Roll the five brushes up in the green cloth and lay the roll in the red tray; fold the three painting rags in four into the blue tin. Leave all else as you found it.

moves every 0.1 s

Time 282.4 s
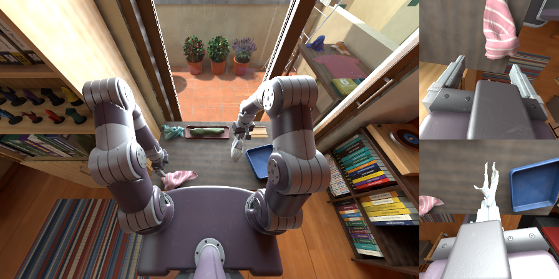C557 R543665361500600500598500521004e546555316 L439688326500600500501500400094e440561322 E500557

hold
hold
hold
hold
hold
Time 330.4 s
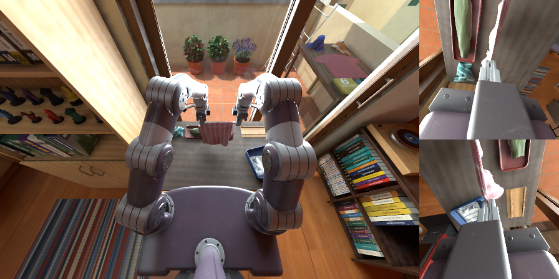C557 R542660383499600500500500600003e546563326 L490662382501600500501500400002e473564327 E500557

hold
hold
hold
hold
hold
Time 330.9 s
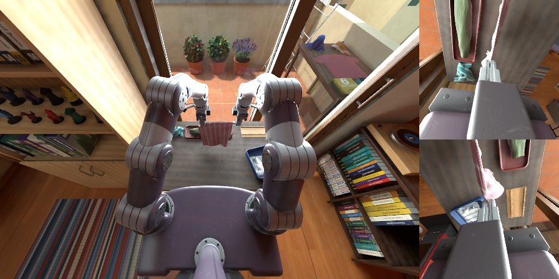C557 R542660383499600500500500600003e546563326 L490662382501600500501500400002e473564327 E500557

hold
hold
hold
hold
hold
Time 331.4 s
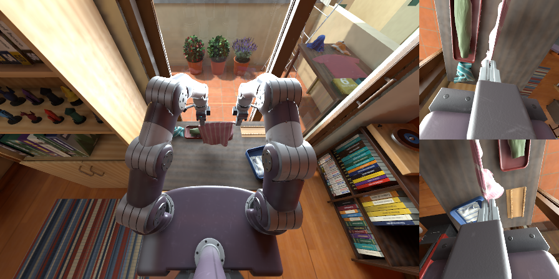C557 R542660383499600500500500600003e546563326 L490662382501600500501500400002e473564327 E500557

hold
hold
hold
hold
hold
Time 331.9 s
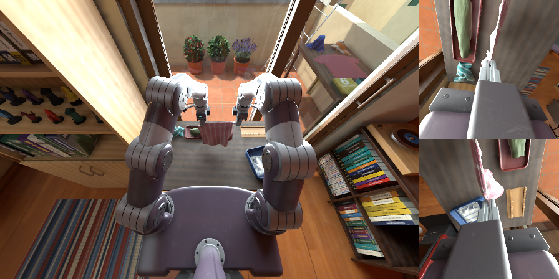C557 R542660383499600500500500600003e546563326 L490662382501600500501500400002e473564327 E500557

hold
hold
hold
hold
hold
hold
